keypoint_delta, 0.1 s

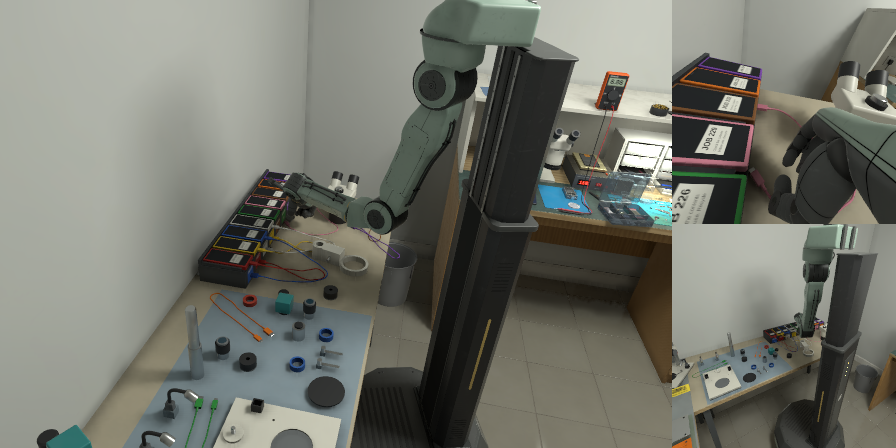R -91 945 1596, -27 94 18, 54 0 84, 5, tips 22 39 128, 24 74 131, 8 51 89, -14 49 80. Base. Camera 1745, 3 52 86, 100 -6 0

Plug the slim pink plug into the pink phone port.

R497508490497498505506498510t500500500i500500500m500500501r500500500 B500500500
